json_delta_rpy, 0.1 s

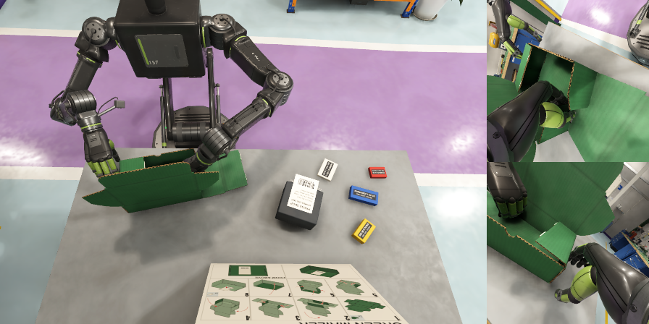R 511 -139 865, 22 11 -97, 94 26 24, 65, tips 15 7 125, 20 87 126, 4 86 125, -13 87 122, -28 90 109. L 557 117 820, 34 9 -94, 15 98 14, 0, tips 16 -42 124, 18 -56 124, 4 -50 124, -12 -50 122, -27 -52 109. Base. Camera 922 244 1657, -46 3 -89, 5 100 2

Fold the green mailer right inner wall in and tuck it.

{"right": {"position": {"x": 1.3, "y": 0.0, "z": -0.6}, "rotation": {"roll": 0.2, "pitch": -0.6, "yaw": 1.1}, "grip": 0.66, "thumb": {"thumb_x": 0.0, "thumb_y": -3.1, "thumb_z": -1.0}, "index": {"index_x": -2.3, "index_y": 2.6, "index_z": 0.1}, "middle": {"middle_x": 0.0, "middle_y": 1.0, "middle_z": 0.0}}}
